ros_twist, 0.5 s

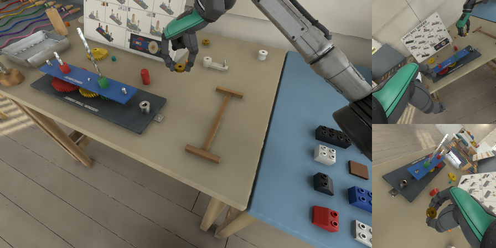R 618 16 87, 0 -1 -100, 27 96 -1, 23, tips 15 27 125, 24 64 125, 7 65 125, -10 42 58, -22 41 53. L 421 443 304, -5 -8 -100, -90 44 1, 70, tips 15 -4 124, 24 -89 125, 6 -89 125, -10 -40 66, -22 -39 59. Base. Head 0 34. Camera 219 0 354, 61 0 -79, 0 -100 0

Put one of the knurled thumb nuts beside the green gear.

right_twist: {linear: {x: -0.091, y: 0.189, z: 0.021}, angular: {x: 0.00, y: 0.01, z: 0.37}}
right_gripper: {position: 0.008}
right_thumb: {thumb_x: 0.001, thumb_y: 0.003, thumb_z: 0.000}
right_index: {index_x: 0.000, index_y: 0.000, index_z: 0.000}
right_middle: {middle_x: 0.000, middle_y: 0.000, middle_z: 0.000}
right_ring: {ring_x: 0.000, ring_y: 0.000, ring_z: 0.000}
right_little: {little_x: 0.000, little_y: 0.000, little_z: 0.000}
left_twist: {linear: {x: 0.000, y: 0.000, z: 0.000}, angular: {x: 0.00, y: 0.00, z: 0.00}}
left_gripper: {position: 0.070}
left_thumb: {thumb_x: 0.000, thumb_y: 0.000, thumb_z: 0.000}
left_index: {index_x: 0.000, index_y: 0.000, index_z: 0.000}
left_middle: {middle_x: 0.000, middle_y: 0.000, middle_z: 0.000}
left_ring: {ring_x: 0.000, ring_y: 0.000, ring_z: 0.000}
left_little: {little_x: 0.000, little_y: 0.000, little_z: 0.000}
cmd_vel: {linear: {x: 0.000, y: 0.000}, angular: {z: 0.000}}
head: {pan: 0.00, tilt: 0.00}
